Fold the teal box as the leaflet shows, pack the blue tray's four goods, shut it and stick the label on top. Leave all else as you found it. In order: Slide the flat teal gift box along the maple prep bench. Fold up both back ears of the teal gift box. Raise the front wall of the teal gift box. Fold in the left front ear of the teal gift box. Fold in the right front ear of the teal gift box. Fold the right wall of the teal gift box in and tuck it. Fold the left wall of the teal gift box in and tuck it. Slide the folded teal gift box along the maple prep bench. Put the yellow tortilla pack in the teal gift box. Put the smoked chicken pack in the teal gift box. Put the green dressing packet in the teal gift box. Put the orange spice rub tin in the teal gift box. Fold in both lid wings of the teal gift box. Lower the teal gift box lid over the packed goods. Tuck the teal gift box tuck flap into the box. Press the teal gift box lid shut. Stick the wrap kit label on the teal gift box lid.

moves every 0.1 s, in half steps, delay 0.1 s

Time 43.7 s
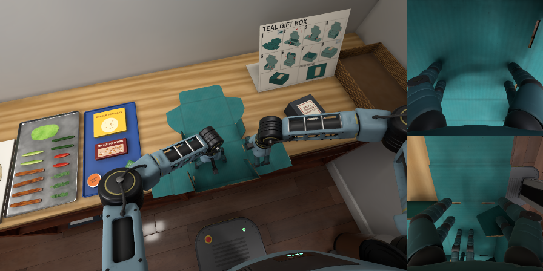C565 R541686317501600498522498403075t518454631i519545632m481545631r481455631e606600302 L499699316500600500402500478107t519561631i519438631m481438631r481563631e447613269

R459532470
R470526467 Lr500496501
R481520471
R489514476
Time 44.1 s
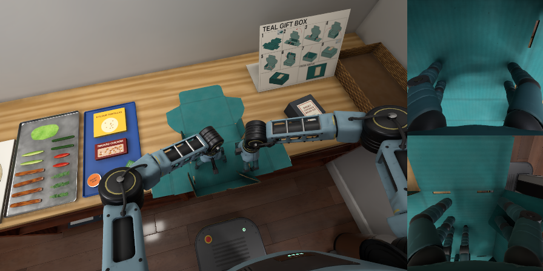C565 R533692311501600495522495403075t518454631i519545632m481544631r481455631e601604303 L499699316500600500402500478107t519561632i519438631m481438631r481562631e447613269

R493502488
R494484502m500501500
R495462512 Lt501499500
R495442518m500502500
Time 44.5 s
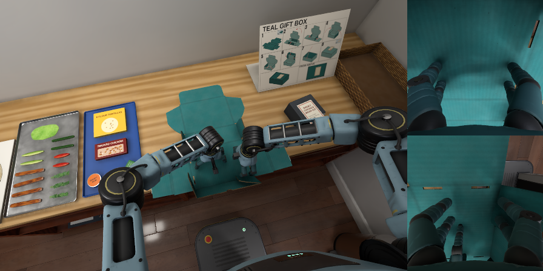C565 R532691310501600495522495403075t518454631i519545632m481544631r481455631e600603303 L499699316500600500402500478107t519561632i519438631m481438631r481562631e447613269

R497428516
R498418510 Lt500499500
R498414504m500502500
R498418502
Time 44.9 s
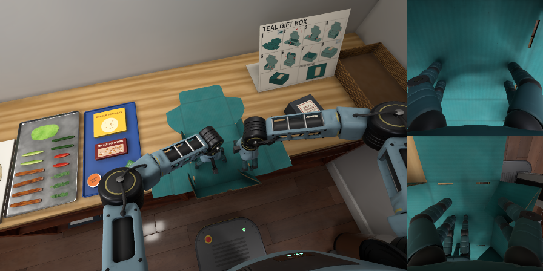C565 R532679313501600495522495403075t518454631i519545632m481545631r481455631e603597303 L499699316500600500402500478108t519562631i519438631m481438631r481562631e447613269

R500436500m500501500
R500464500
R500486500 Lr500496500
hold
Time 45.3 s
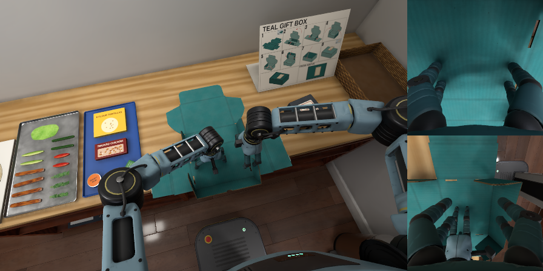C565 R532669313501600495522495403075t518454631i519545632m481546631r481455631e604594303 L499699316500600500402500478108t519562631i519438631m481438631r481562631e447613269

hold
Lr500496501
Li500503500
Lt500500501
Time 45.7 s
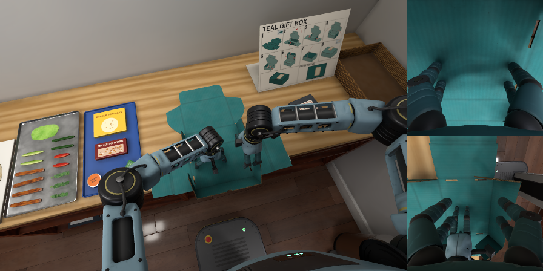C565 R532669313501600495522495403075t518454631i519545632m481546631r481455631e604594303 L499699316500600500402500478108t519562631i519438631m481438631r481561630e447613269

hold
Lr500497502
hold
Lt500499500i500501501
hold
Lr500498501
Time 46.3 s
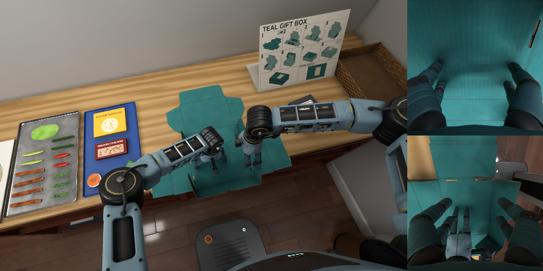C565 R532669313501600495522495403075t518454631i519545632m481546631r481455631e604594303 L499699316500600500402500478108t519562631i519438631m481438631r481561631e447613269

hold
R500502500t500504500i500497500m500496500r500503500
R506502500498508500500t500506500i500491500m500490500r500510500
R514502499496514502500t500503500i500497500m500496500r500503500
R522502499494524504500t500508499i500487499m500487499r500513499e526498493 Li500501501
R530502499492530506500t500499500i500502500m500502500r500498500 Lm500499500r500499501
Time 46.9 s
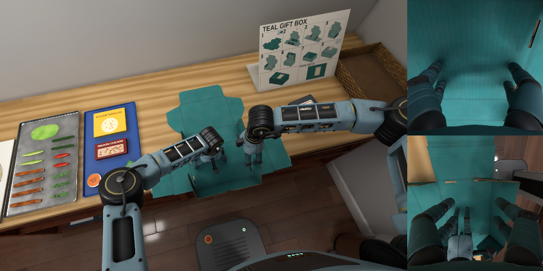C565 R534669313499600493516494401064t518459631i519539632m481539631r481461631e606594302 L499699316500600500402500478108t519562631i519438631m481438631r481561631e447613269

R536502500492536506500
R540502500490540506500i500506500r500494500
R542504500490544506500 Lr500499500
R544504498488546507500
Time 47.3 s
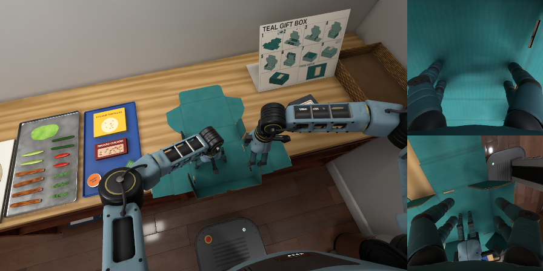C565 R541670313492599489490488401067t518458631i519541631m481542631r481459631e615594299 L499699316500600500402500478108t519562631i519438631m481438631r481561632e447613269

R544504498488546509500
R546504498488546509500
R546504498488546509500 Li500501500m500499499
R546504498488546507500
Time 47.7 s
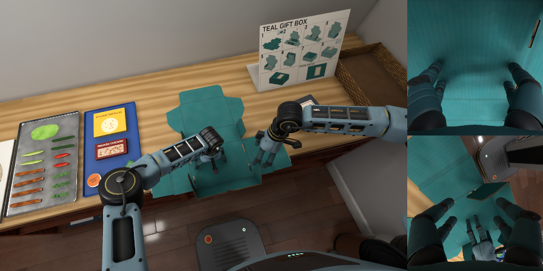C565 R549670312484598485465480409068t518458631i519542631m481542631r481458631e625595294 L499699316500600500402500478108t519562631i519438631m481438631r481562631e447613269

R544504498488546507500 Lt499499500
R544506498488546507500 Lr500499500
R544504498488546509500
R546504498490546508500
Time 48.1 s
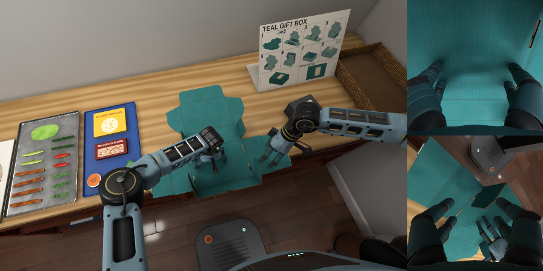C565 R555671312476596484445474421068t518458631i519542631m481542631r481458631e633596287 L499699316500600500402500478108t518562631i519438631m481438631r481562631e447613269

R544504498490546508500 Lm500499500r500500501
R544504496488546507500 Li500500501
R544504496488546507500 Lt500498501
R544504498488546507500
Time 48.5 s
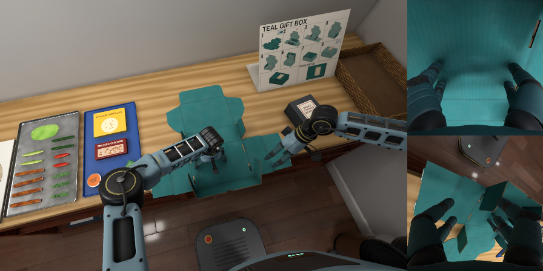C565 R563671312468594486427466440068t518458631i519542631m481542631r481458631e641596279 L499699316500600500402500478108t518562631i519438631m481438631r481562631e447613269

R544504498490546508500
R544504498488546509500
R544504496488546509500
R544504496488546507500 Lm500499501
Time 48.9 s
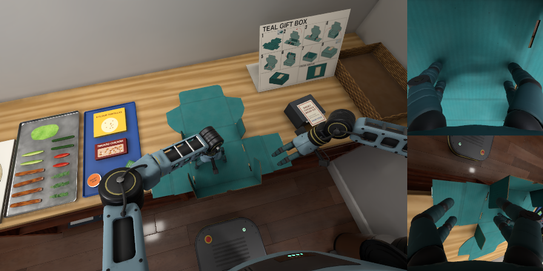C565 R572672311459591491415458468068t518458631i519542631m481542631r481458631e647596270 L499699316500600500402500478108t518562631i519438632m481438631r481562631e447613269

R544506496490546508500
R548512496490544510500
R554532493491540518500 Li500500499r500500499
R560556491491534526500
